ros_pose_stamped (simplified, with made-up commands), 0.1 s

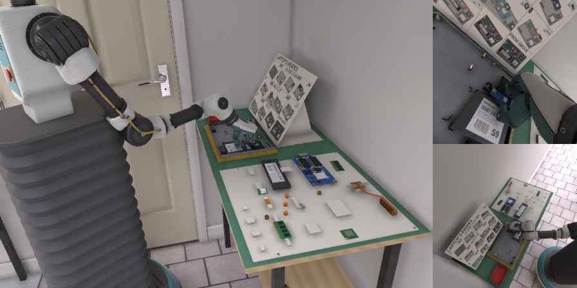R 565 -249 13, 0 -3 -100, 89 -47 1, 13, tips 17 28 107, 17 66 108, 6 44 66, -10 42 58, -22 41 53. Base. Camera -256 -1098 642, 55 70 -46, 76 -65 -7
pose: {position: {x: 0.5652, y: -0.2490, z: 0.0129}, orientation: {x: 0.856, y: 0.517, z: -0.009, w: 0.014}}
gripper: {position: 0.0126}
thumb: {thumb_x: 0.0173, thumb_y: 0.0278, thumb_z: 0.1065}
index: {index_x: 0.0175, index_y: 0.0664, index_z: 0.1081}
middle: {middle_x: 0.0064, middle_y: 0.0444, middle_z: 0.0662}
ring: {ring_x: -0.0102, ring_y: 0.0418, ring_z: 0.0584}
little: {little_x: -0.0221, little_y: 0.0405, little_z: 0.0532}
base: {forward: 0.0000, left: 0.0000, turn_left: 0.000}

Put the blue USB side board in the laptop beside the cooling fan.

pose: {position: {x: 0.5653, y: -0.2492, z: 0.0159}, orientation: {x: 0.856, y: 0.517, z: -0.009, w: 0.014}}
gripper: {position: 0.0122}
thumb: {thumb_x: 0.0173, thumb_y: 0.0279, thumb_z: 0.1064}
index: {index_x: 0.0174, index_y: 0.0667, index_z: 0.1082}
middle: {middle_x: 0.0065, middle_y: 0.0444, middle_z: 0.0663}
ring: {ring_x: -0.0103, ring_y: 0.0413, ring_z: 0.0582}
little: {little_x: -0.0211, little_y: 0.0406, little_z: 0.0529}
base: {forward: 0.0001, left: 0.0001, turn_left: 0.000}
